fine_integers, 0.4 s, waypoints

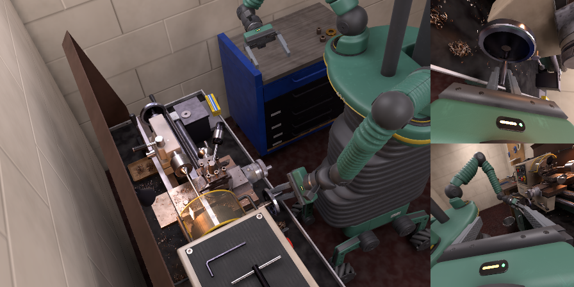R 368 -212 1140, 4 98 -19, 99 -6 -9, 110. L 549 159 884, 68 -44 -59, 7 -76 65, 18. Base. Camera 853 905 2068, -13 -66 -74, -93 34 -14
36824,-21216,114027,-14274,-12550,-10792,11000,54857,15938,88359,23148,4213,8751,1768,0,0,0

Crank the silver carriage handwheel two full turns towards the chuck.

36535,-21641,114029,-14233,-12544,-10840,11000,54578,17361,94586,23212,4109,8869,0,27,-49,-4
